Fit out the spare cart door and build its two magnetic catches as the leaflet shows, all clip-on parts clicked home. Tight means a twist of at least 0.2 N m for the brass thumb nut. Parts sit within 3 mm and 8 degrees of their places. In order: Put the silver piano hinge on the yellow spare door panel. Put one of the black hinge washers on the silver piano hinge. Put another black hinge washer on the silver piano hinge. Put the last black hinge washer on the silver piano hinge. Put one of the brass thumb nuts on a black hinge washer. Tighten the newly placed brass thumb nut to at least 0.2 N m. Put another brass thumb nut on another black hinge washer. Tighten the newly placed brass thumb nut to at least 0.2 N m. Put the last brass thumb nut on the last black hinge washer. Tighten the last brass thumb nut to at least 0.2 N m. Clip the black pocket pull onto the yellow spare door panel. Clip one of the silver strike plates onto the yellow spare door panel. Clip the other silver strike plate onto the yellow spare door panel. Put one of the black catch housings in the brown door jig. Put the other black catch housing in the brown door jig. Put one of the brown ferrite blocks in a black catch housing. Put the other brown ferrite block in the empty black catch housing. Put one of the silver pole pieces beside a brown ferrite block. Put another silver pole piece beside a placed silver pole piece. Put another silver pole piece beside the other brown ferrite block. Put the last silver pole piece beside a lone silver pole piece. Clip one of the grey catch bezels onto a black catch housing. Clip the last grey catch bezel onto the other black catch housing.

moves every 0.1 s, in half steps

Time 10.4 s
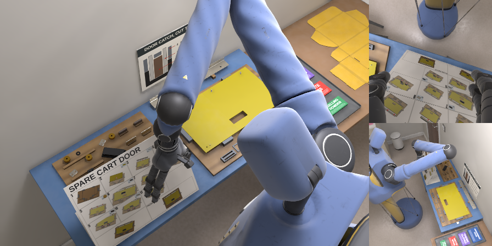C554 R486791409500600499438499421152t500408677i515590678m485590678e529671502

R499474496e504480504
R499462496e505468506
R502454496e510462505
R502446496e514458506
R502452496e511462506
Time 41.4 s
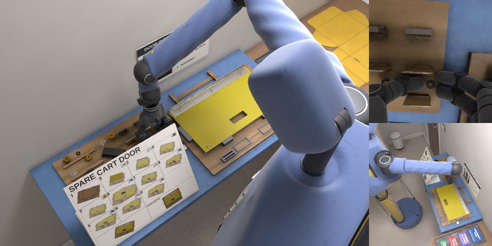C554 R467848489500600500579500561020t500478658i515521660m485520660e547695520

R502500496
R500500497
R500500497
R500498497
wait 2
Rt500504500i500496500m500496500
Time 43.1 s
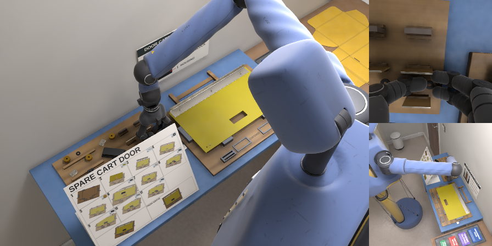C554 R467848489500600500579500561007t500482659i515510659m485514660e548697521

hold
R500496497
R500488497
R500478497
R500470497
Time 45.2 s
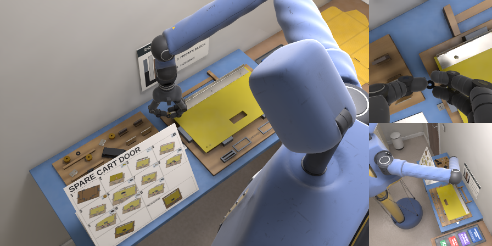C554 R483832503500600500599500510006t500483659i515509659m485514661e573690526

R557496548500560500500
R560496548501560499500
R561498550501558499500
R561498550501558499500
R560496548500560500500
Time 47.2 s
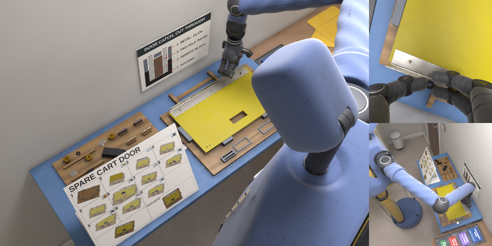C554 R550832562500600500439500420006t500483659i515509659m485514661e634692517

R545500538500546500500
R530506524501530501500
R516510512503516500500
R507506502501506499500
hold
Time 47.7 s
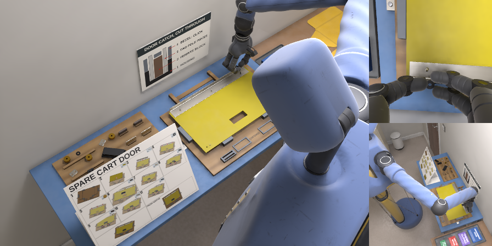C554 R557834569500600500421500439006t500483659i515509659m485514661e637693516

hold
R513496491
R523500484500502500500
R522510483
R515516487
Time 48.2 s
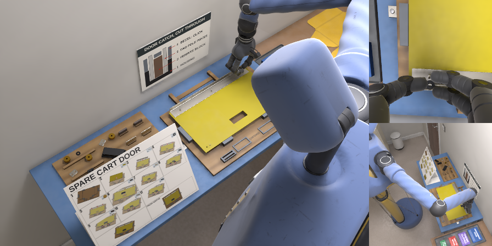C554 R561836567500600500420500439006t500483659i515509659m485514661e640693515

R509516492
R502514496
R500510497
R500506497
hold
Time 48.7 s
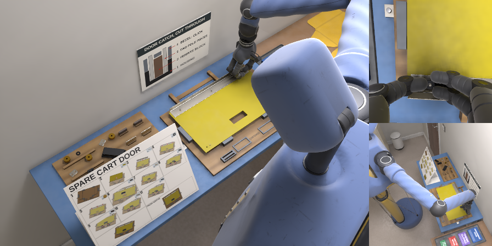C554 R562840566500600500421500439006t500483659i515509659m485514661e639695515

hold
hold
R500506497
R500512497
R500508497
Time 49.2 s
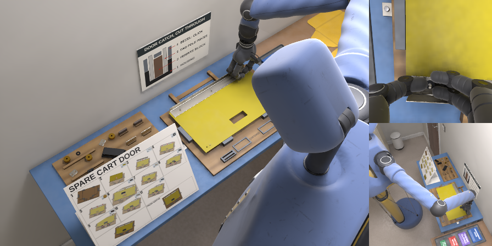C554 R562842566500600500421500439006t500483659i515509659m485514661e638695515

hold
R502500496
hold
Rt500502499m500496498
Rt500501500m500499499
Rt500499500i500501500m500501500
Rt500498500i500503500m500502500
Rt500496500i500504500m500504500
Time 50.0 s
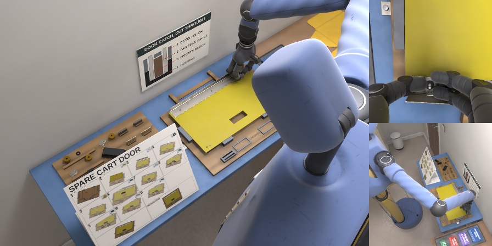C554 R562842566500600500421500439007t500483659i515510659m485514660e639695515

Rt500494500i500505500m500506500
Ri500508501m500506501
Rt500495501m500505501
Rm500504501
hold
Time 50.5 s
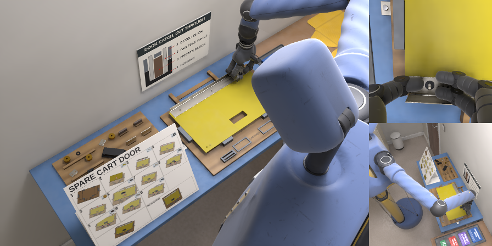C554 R562842566500600500421500439020t500477659i515519660m485520660e639695515

Rt500499500m500503501
hold
R500494497
R500484497t500501500
R502472496t500503499i500499499m500498499
R502464496t500506498i500497498m500495498
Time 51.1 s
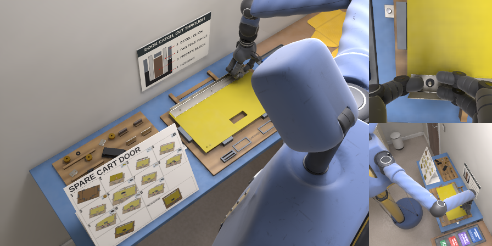C554 R562839566500600500421500439020t500478658i515519660m485521660e640695515

R500464497t500502500i500501500m500497499
R500476497t500501500i500499500m500499500
R500490497t500499501i500502501m500501501
Rt500499501
hold
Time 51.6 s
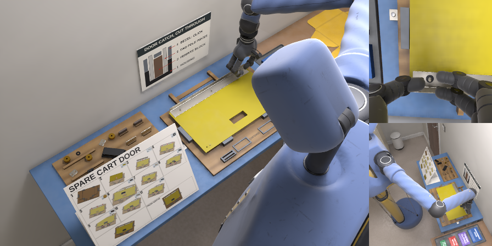C554 R562835566500600500421500439017t500479658i515519660m485519660e641694514

R500494497t500495500i500505500m500504500
R500478497t500487500i500513500m500513500e500494500
R495464491t500483505i500520509m500520509e504490499
R469470469500496503500t500482514i500520516m500520516e493492504
R441482443500490506500t500484517
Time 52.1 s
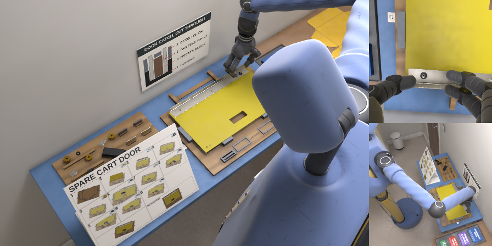C554 R559830563499600500421499438053t500463664i515538668m485538669e643692514

R422492428500488506500
R414498419500488506500t500495505i500505504m500505504
R411496419500486506500
R412496417500486506500e458506516
R414496416498488507500t500499500i500501501e455506516
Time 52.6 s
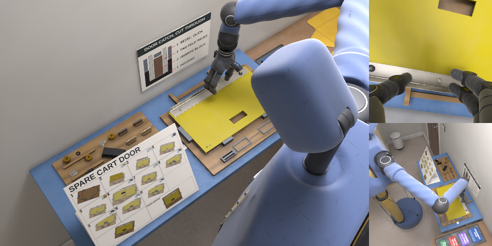C554 R536830542494600500430496429073t500452676i515548678m485548678e634693517

R412496417498488507500e452510516
R412496417498486507500e445508517
R412498417498486507500e440510517
R414498419498486507500e441510515
R414498419498488507500e437516514
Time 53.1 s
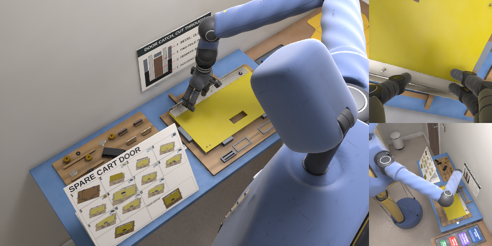C554 R509830518488599497441491420075t500451677i515548678m485548678e618695522

R412496417498488507500e433518512
R412496417498486507500e430512512
R412496417500486508500e424514509
R412496417500488508500e422518506
R412496417498488507500e420518504
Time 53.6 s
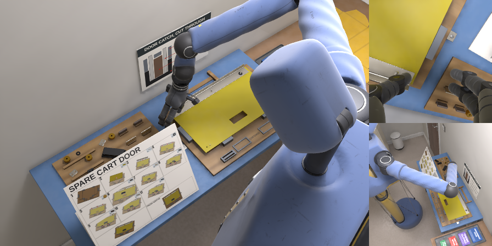C554 R486830497483598495450487414075t500451677i515548678m485548678e596699525

R412496417498486507500e418518501
R414498419500486508500e417520497
R414498419501486507500e415518496
R412498417498486507500e411520491
R414498419498488507500e413522487
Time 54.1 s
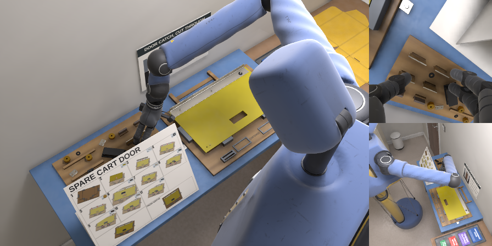C554 R461830475478597492463484408075t500451677i515548678m485548678e570703524

R423504427500490506500e423524486
R435512440500490506500e436524485
R462522464500494506500e462522488
R488526484
R500518494
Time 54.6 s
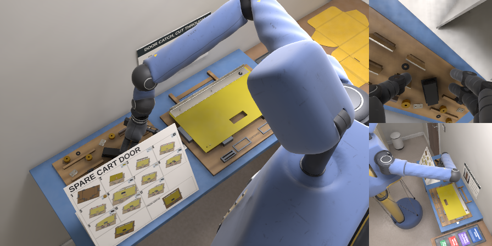C554 R447835462475596490470483406075t500451677i515548678m485548678e555709521

hold
hold
hold
R500508497
R502518496
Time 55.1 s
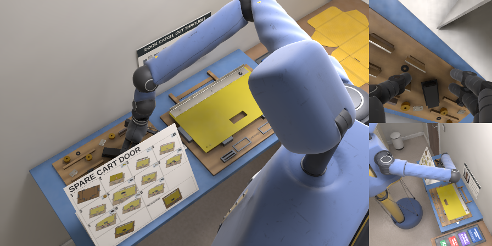C554 R447837462475596490470482406075t500451677i515548678m485548678e555710520

R503520497
R501514499
R500510497
R500508497
hold
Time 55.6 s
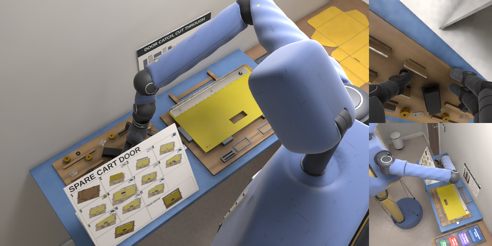C554 R447841462475596490470482406074t500451677i515548678m485548678e555713520

Rt500499500
R500500497
hold
R503500497
R506498500
R512496505t500498500
R516496509
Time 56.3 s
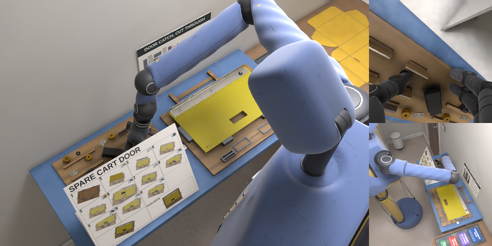C554 R449841463475596490470483406075t500451677i515548678m485548678e557713520

R521496511t500499500
R521496511
R519496510t500501500
R519498510
R521498511e521490505
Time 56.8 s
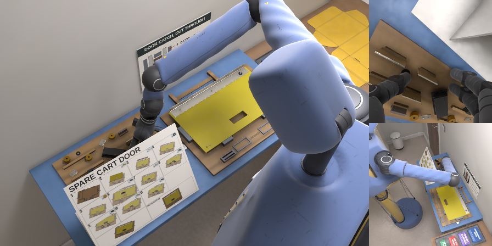C554 R454841466475596490470482406075t500450677i515548678m485548678e563712522

R521498511e521490505
R519496512e521498503
R521498511
R521498511
R521498511
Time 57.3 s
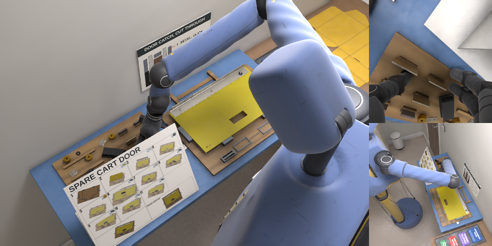C554 R459841470475596490470482406075t500451676i515548678m485548678e569711523

R521496511
R521496511
R521496508
R518494505
R513490502
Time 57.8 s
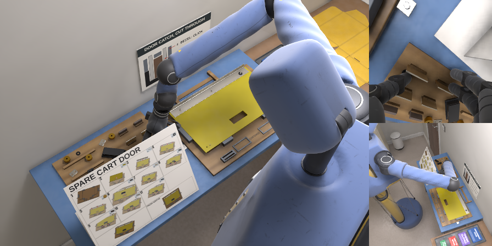C554 R465841474475596490470482406075t500451676i515548678m485548678e576710524

R507482499
R503474497
R500468497
R500468497e503480503
R500480497
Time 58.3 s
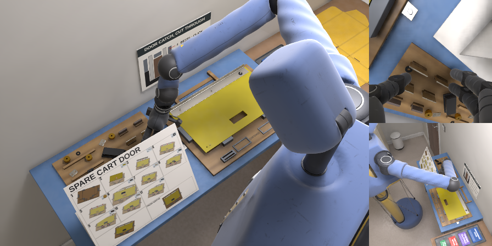C554 R466834474474596490470482406075t500451676i515548678m485548678e578706524

R500492497
hold
hold
hold
R501498499501490499500t500504496i500496496m500496496
R500498500503480500500t500509489i500488484m500488484
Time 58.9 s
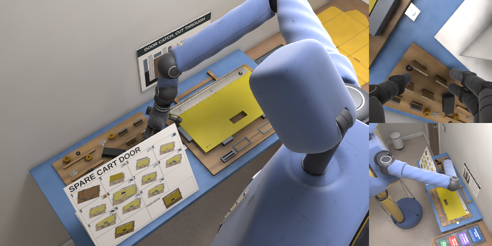C554 R466834474475596490473483405073t500452676i515547677m485547677e577705524

R500498503506468500500t500512484i500487483m500487483
R501500507506458500500t500512486i500489487m500489487
R501500507506448500500t500508492i500490495m500490495
R501500507508444500500t500505497i500490499m500490499e479484500
R500502508508442500500t500503499i500489499m500489499
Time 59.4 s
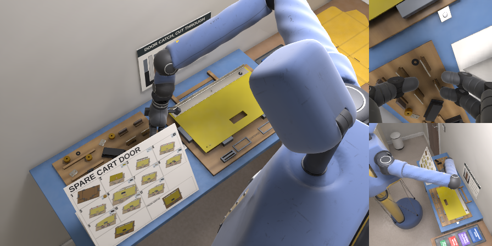C554 R467834476480597486515489402037t500468659i515528660m485528660e574702525

R498500507508440500500t500504500i500495500m500495500
R501500507508442500500t500505500i500496500m500496500e472484499
R501500507508442500500t500507500
R501500507508442500500t500505500
R500500508508442500500t500504500e465482497
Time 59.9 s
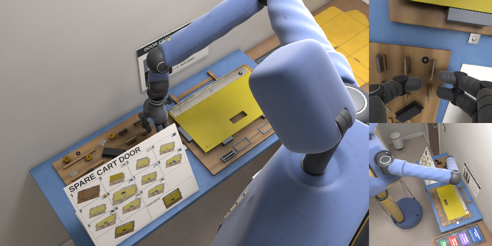C554 R467836479488598484570497429023t500476658i515521660m485521660e567698524

R501502507510442499500t500500499i500498499m500498499
R498500507510442499500t500503498i500496498m500496498
R500502506508442500500t500501500i500499500m500499500
R501500507508440500500t500503499i500498499m500498499e469480496
R501500507508440500500t500500501i500502501m500502501
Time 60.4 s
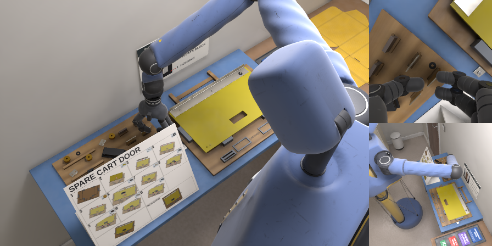C554 R467837482495599488598502478018t500478657i515519659m485518659e557692523

R500500506508442500500t500500501
R500500506508442500500
R503502506510442499500e486506496
R501500507508442500500
R501502507508442500500
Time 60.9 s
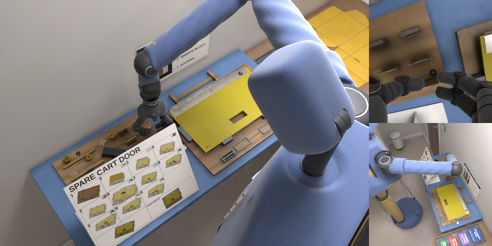C554 R467838485499600494596502529020t500478658i515520660m485520660e552690522

R501502504508448500500
R500502500508456500500e493506498
R501506501506470500500e506524500
R501510501503484500500
R500506500e506520500
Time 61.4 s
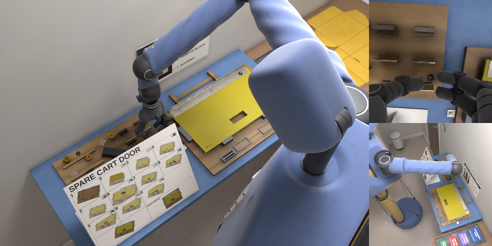C554 R467840486500600500579500561020t500478658i515520660m485520660e549692521

R500500500500498500500e503512500
hold
hold
R500512494
R502526496
